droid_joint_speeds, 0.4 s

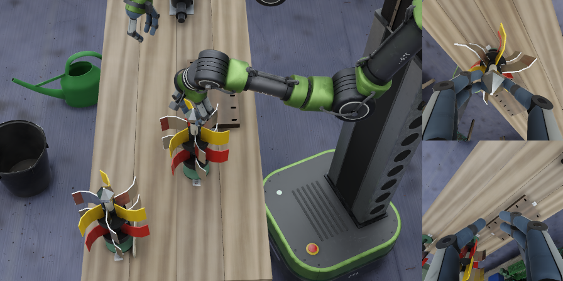R joints 29 14 93 35 -87 127, 543 -401 267, -4 6 -100, -86 -50 0, 23, tips 0 -21 145, 12 20 147, -12 20 147. L joints -28 15 93 21 -76 146, 532 -57 276, -2 2 -100, 47 -88 -3, 32, tips 0 25 145, 12 -25 146, -12 -25 147. Torso joints 840. Base. Camera 873 844 1543, -23 -52 -82, -91 41 -1

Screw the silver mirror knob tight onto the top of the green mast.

[0.00, 0.00, 0.00, 0.00, 0.00, 0.00, 0.81, 0.000, 0.000, 0.000, 0.000, 0.000, 0.000, 0.000, 0.000, 0.000, 0.10, 0.14, -0.21, 0.51, -0.46, -1.03, 0.86, 0.000, 0.000, 0.000, 0.000, 0.000, 0.000, 0.000, 0.000, 0.000, 0.000, 0.000, 0.000, 0.000]
